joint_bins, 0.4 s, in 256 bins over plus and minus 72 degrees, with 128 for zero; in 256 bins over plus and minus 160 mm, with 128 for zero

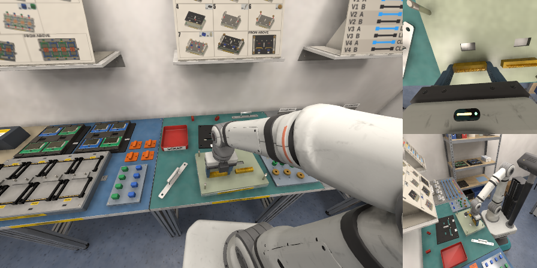R joints -22 -12 142 0 49 10, 307 102 50, 1 1 -100, 22 -98 -1, 77. Torso joints 312. Base. Camera 6 155 549, 73 4 -68, 6 -100 0

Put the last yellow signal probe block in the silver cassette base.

128 128 128 128 127 128 156 128 128 128 128
